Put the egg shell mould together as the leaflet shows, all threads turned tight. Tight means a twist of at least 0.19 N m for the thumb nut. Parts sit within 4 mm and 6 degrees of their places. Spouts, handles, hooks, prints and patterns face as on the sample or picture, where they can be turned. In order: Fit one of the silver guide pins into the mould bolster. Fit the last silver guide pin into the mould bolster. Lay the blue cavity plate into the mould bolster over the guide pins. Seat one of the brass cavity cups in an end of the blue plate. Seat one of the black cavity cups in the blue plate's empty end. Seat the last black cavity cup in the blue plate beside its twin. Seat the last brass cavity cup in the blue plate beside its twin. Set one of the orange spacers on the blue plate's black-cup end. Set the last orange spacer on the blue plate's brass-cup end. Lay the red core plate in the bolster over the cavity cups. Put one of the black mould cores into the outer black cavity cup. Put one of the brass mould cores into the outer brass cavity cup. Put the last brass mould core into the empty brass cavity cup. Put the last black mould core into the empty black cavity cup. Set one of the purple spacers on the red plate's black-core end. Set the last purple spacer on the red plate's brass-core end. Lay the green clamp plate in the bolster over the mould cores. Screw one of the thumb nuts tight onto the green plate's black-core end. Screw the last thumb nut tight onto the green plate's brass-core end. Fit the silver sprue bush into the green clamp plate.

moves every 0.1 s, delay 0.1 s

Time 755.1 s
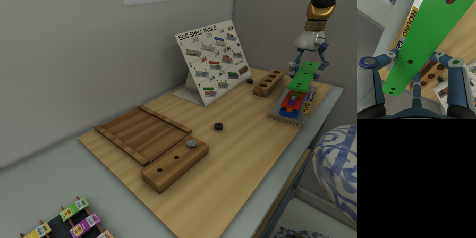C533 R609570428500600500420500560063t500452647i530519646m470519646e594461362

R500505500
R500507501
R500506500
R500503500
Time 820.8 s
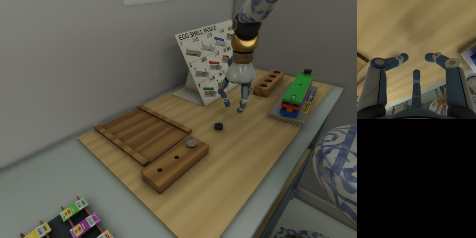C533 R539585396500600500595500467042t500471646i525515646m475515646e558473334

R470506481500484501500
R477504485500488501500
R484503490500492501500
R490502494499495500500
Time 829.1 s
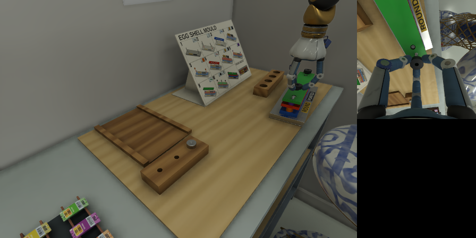C533 R591569400499600500500500400025t500480646i518510646m483510646e608450343

R500508500501499499500
R499512500
R500513501
R500511500
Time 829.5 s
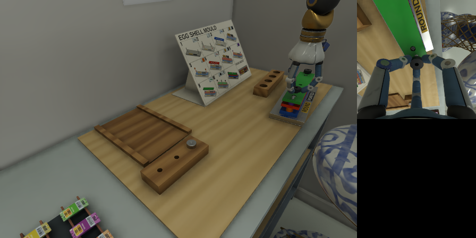C533 R591573400500600501501501400025t500480646i518510646m483510646e605452346

R500508500
hold
Rt500507497i493495496m508495496
Rm509494496
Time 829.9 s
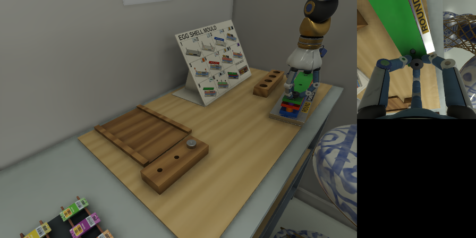C533 R591576400500600501501501400025t500480646i518511646m482510646e604452347

Ri492494496
Rt500508497m510494495
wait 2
R501500500
R501501499499504500500
R501501499499522501500
R501501500500542500500
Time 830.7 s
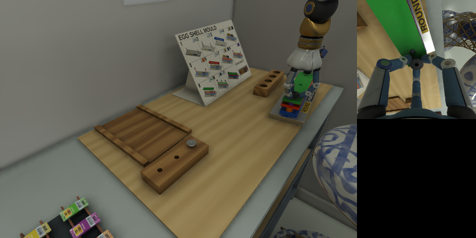C533 R591576400499600501486501401025t500480646i518510645m482510646e604452348

R500501499500550500500
R500501499500552500500
R501501499499553500500
R500501499499552500500
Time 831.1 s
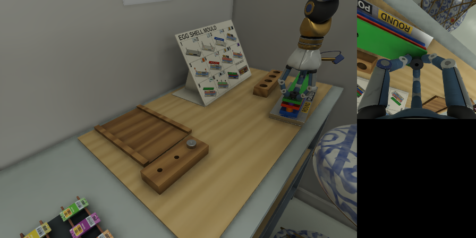C533 R591576400500600501427500432025t500480646i518510645m483510646e602452347

R501501499500552500500
R500501499500552500500e489502497
R500501499499552500500
R500501499499553500500
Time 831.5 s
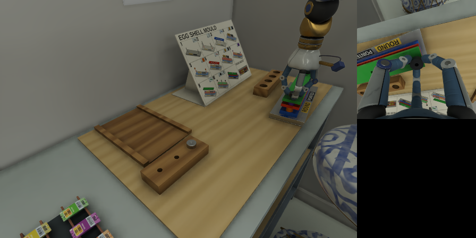C533 R591576400500600501400500504025t500480646i518510645m483510646e599453346

R500501499500553500500
R500501499500552500500
R500501500500552500500
R500501500500552500500e486504496
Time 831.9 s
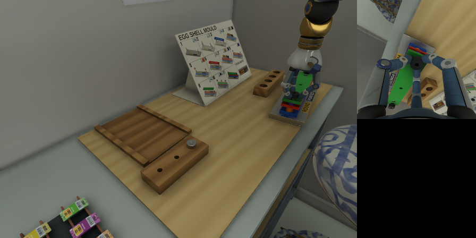C533 R591576400500600500441499581025t500480646i519510645m483510646e594454345

R500501500500552500500
R499501500500552500500
R500501500500552500500
R500501500500553500500
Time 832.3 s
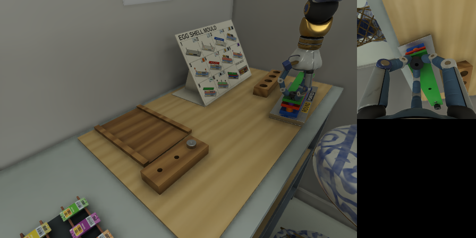C533 R591576400500600500516500599025t500480646i519510645m483510646e587456343

R500501500500552500500t500508496i490496496e480507495
R500501500500552500500
R500501500500552500500
R500501500500552500500
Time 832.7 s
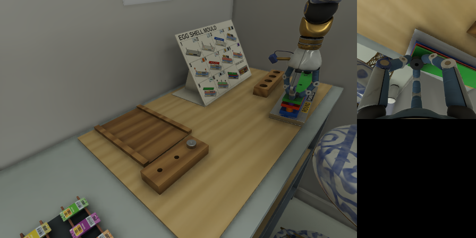C533 R591577399499600500582501557025t500480646i519510645m483510646e579459341

R500501500500552500500e474514494
R500501500500552500500
R500501500500553499500
R501501500500552499500
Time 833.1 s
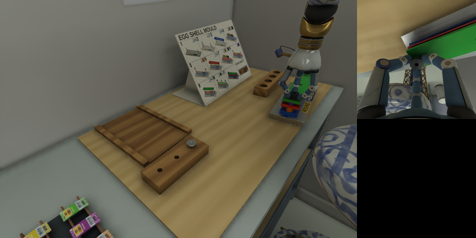C533 R591577399499600500598501481025t500480646i518510645m483510646e568465338

R501501500500552500500
R501501500500553500500
R501501500500552500500
R500501500500552500500e477523497
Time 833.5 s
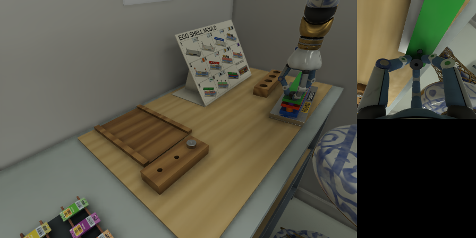C533 R591577399499600500555501417025t500480646i518510645m482510646e559473337

R501501500500552500500
R501501500500553500500
R501501500500552500500i492495497
R501501500499548500500
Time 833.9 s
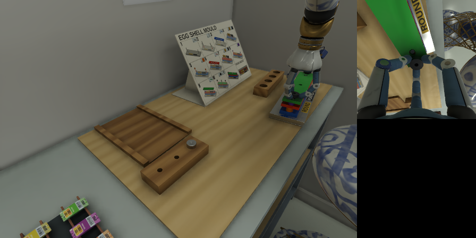C533 R591577399499600500489500401025t500480646i518510645m482510646e552480336

R500501500499530500500
R501501500500511499500
hold
hold
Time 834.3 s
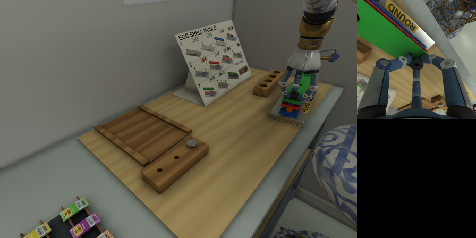C533 R591577400500600500454500411025t500480646i518510646m482510646e548486336

Rt500506498i494496497m507495497
Rt500502499i498499499m503498499
Rt500499500i501500500m499500500
Rt500499500i501501500m499501500
Rt500498500i502501500m499501500
Rt500498500i502501500m499501500
Rt500497500m498501500
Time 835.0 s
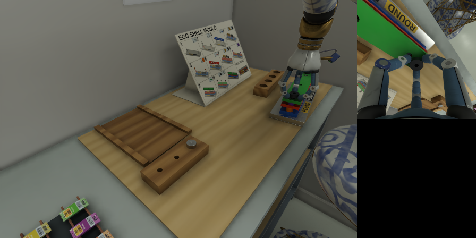C533 R591577399500600500454500411031t500477646i520512646m480512647e548486336

Rt500498500
R500500500500496500500
R500500500500478500500t500499500i501501500e504494500
R500499500500458500500i502501501m499501500
R500499500500450500500t500499501
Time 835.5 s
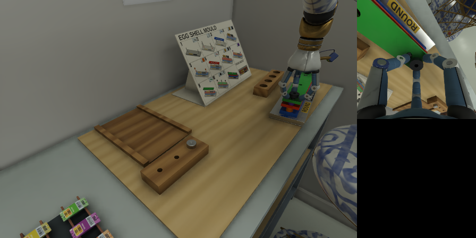C533 R591577399500600500476500403034t500475646i521512646m478512647e551482336

R500500500500449500500t500499501
R500500500500448500500e517480502
R500499500500448500500
R500499500500449500500
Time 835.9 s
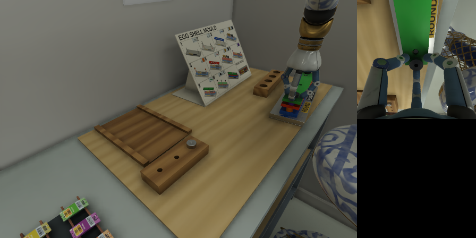C533 R591577399500600500544500410036t500474647i523513647m477513647e556475337

R500500500500449500500
R500500500500448500500
R500499499500448500500e522484503
R500499500500448500500
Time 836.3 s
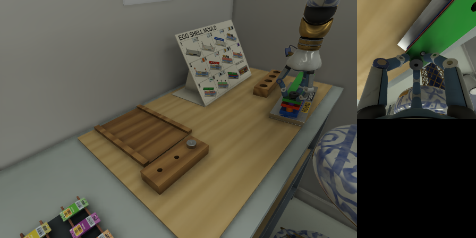C533 R591577400500600500595500469036t500474647i523513647m477513647e566466338

R500500500500448500500
R500500500500449500500
R500499500500449500500
R500499500500448500500
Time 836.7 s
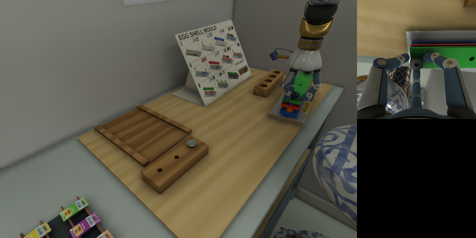C533 R591577399500600500588500547036t500474647i523513647m477513647e577460340

R500500500500449500500e518493505
R500500500500449500500
R500500500500448500500
R500499500500449500500
